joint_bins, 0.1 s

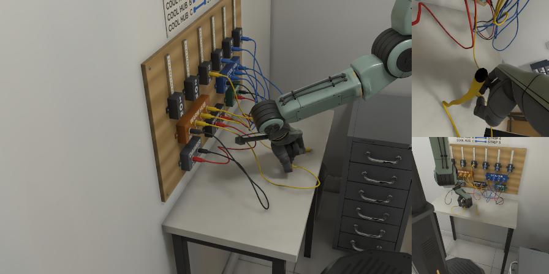R joints -49 5 68 -26 -101 108, 333 166 17, -30 -10 -95, 44 -90 -4, 0, tips 21 43 128, 25 68 130, 8 54 76, -14 51 68. Torso joints 821. Base. Camera -223 1052 780, 61 -59 -53, -72 -69 -6

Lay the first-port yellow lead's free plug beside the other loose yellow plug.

137 134 119 130 127 134 0 128 128 128 128 128 128 128 128 128 128 128 128 128 128 128 128
